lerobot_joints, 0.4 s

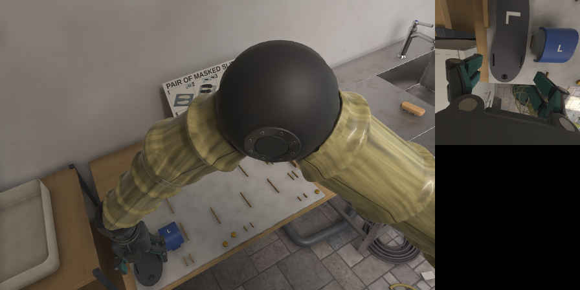R joints 136 -14 5 98 9 -38 56, 759 -64 86, -1 -2 -100, -77 -64 2, 97. Torso joints 651. Base. Camera 392 133 853, 33 -62 -71, -91 -41 -7
{"j1.pos": 136.4, "j2.pos": -14.0, "j3.pos": 5.0, "j4.pos": 98.4, "j5.pos": 9.2, "j6.pos": -37.7, "j7.pos": 56.1, "grip.pos": 87, "t1.pos": 650.8, "forward.pos": 0.0, "left.pos": 0.0, "turn_left.pos": 0.0}

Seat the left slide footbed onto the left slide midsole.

{"j1.pos": 134.5, "j2.pos": -13.4, "j3.pos": 5.6, "j4.pos": 97.7, "j5.pos": 8.0, "j6.pos": -36.1, "j7.pos": 57.4, "grip.pos": 87, "t1.pos": 651.2, "forward.pos": 0.1, "left.pos": 0.1, "turn_left.pos": 0.0}
